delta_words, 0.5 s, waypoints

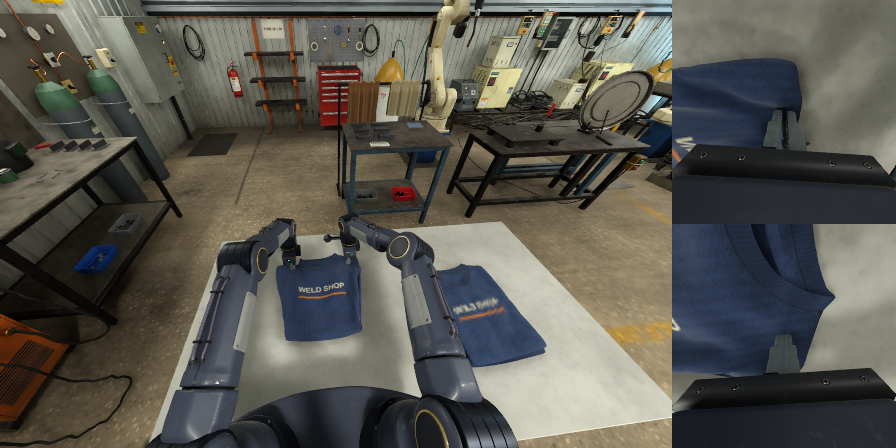R 52 791 610, 0 100 -2, -11 2 99, 0. L -187 791 585, 0 100 -2, -11 2 99, 6. Base. Camera 1607, 0 68 73, 100 0 0

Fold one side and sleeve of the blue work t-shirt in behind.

R right 1 down 3 near 1 tipaway 0 L down 3 near 2 tipaway 0 close 6 B500500500
